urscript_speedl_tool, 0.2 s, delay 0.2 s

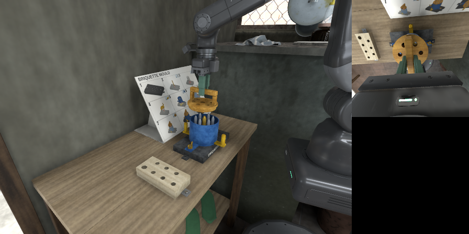R 102 189 657, -1 100 0, 60 1 80, 17. Camera 418, 0 41 91, 100 0 0

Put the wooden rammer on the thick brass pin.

speedl(in_tool([-0.002, 0.001, 0.037, 0.00, 0.00, 0.00]), a=5)
rq_move(255)
